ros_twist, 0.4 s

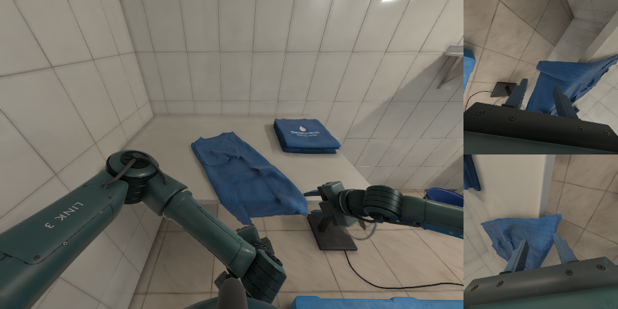R 468 -266 849, 59 29 -76, -68 -33 -65, 50. L 362 -49 814, 66 2 -75, 71 32 63, 50. Base. Head 0 36. Camera 117 0 1303, 81 0 -59, 0 -100 0

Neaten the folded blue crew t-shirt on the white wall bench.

right_twist: {linear: {x: -0.020, y: -0.011, z: 0.037}, angular: {x: 0.00, y: 0.00, z: 0.00}}
right_gripper: {position: 0.050}
left_twist: {linear: {x: -0.024, y: -0.001, z: 0.037}, angular: {x: 0.00, y: 0.00, z: 0.00}}
left_gripper: {position: 0.050}
cmd_vel: {linear: {x: 0.000, y: 0.000}, angular: {z: 0.000}}
head: {pan: 0.00, tilt: 0.00}
